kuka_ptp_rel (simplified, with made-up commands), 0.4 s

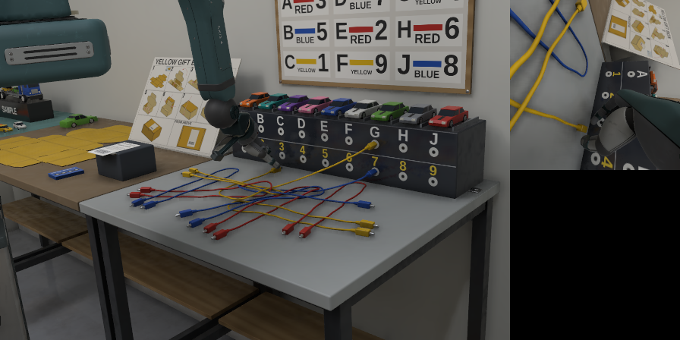R joints -31 80 92 -46 -57, 587 291 27, 65 -20 -73, 29 96 0, 14, tips 15 26 124, 15 67 125, 6 44 74. Torso joints 809. Base. Camera -28 -909 407, 41 87 -28, 89 -44 -7

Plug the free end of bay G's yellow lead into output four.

PTP_REL {A1 0.04, A2 2.36, A3 -2.32, A4 0.00, A5 -0.02}
GRIP(14.4)
